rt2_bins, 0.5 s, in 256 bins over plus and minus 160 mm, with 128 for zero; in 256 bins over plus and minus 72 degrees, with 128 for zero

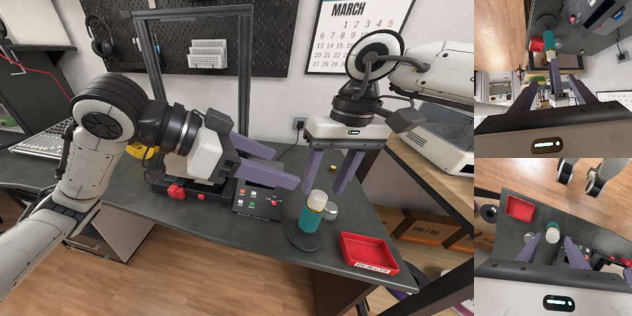R 467 -113 934, -1 0 -100, -20 98 0, 61. L 411 -1 1020, 40 -78 -48, 89 45 0, 80. Base. Camera 157 20 1200, 81 19 -55, 22 -97 0

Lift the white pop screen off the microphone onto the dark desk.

0 129 128 102 128 128 128 147 128 128 128 128 128 128 95 128 128 128
